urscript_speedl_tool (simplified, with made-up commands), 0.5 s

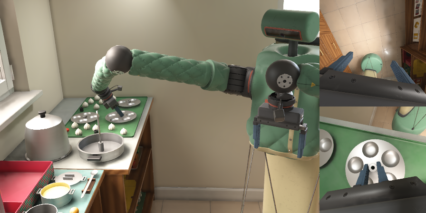R -257 797 1970, 47 86 19, 38 0 -93, 23. L 306 507 947, 0 100 0, -84 0 54, 110. Base. Camera 830, -2 36 93, 100 5 0

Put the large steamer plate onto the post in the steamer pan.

right: speedl(in_tool([0.037, 0.003, -0.067, 0.00, 0.00, 0.00]), a=5)
right: rq_move(255)
left: speedl(in_tool([0.000, 0.001, 0.000, 0.00, 0.00, 0.00]), a=5)
left: rq_move(0)
set_base([0.000, 0.000, 0.000])
